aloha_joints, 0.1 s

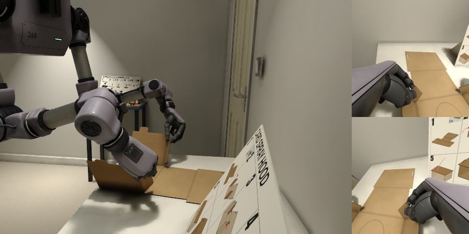R joints 6 0 104 29 -81 28, 487 -144 102, -17 68 -72, 95 -10 -31, 0, tips 16 39 124, 21 54 125, 5 50 124, -12 42 56, -27 39 52. L joints 6 1 104 30 -81 28, 487 149 103, -17 -67 -73, -95 -9 31, 0, tips 16 -39 123, 21 -53 125, 5 -50 124, -12 -41 57, -27 -38 53. Torso joints 696. Base. Camera 707 -772 385, -21 96 -20, 98 22 3
[0.105, 0.010, 1.811, 0.516, -1.422, 0.486, 0.00, 0.016, -0.039, 0.123, 0.021, -0.053, 0.125, 0.005, -0.050, 0.124, -0.012, -0.041, 0.057, -0.027, -0.038, 0.053, 0.102, -0.002, 1.808, 0.509, -1.414, 0.497, 0.00, 0.016, 0.039, 0.124, 0.021, 0.054, 0.125, 0.005, 0.050, 0.124, -0.012, 0.042, 0.056, -0.027, 0.039, 0.052, 0.696, 0.000, 0.000, 0.000]

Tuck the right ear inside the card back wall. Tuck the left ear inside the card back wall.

[0.099, 0.051, 1.810, 0.648, -1.392, 0.236, 0.00, 0.021, -0.075, 0.102, 0.019, -0.030, 0.113, 0.005, -0.034, 0.113, -0.012, -0.042, 0.056, -0.027, -0.038, 0.052, 0.092, 0.043, 1.809, 0.651, -1.379, 0.245, 0.00, 0.020, 0.077, 0.102, 0.019, 0.033, 0.115, 0.005, 0.033, 0.113, -0.012, 0.042, 0.056, -0.027, 0.039, 0.051, 0.696, 0.000, 0.000, 0.000]
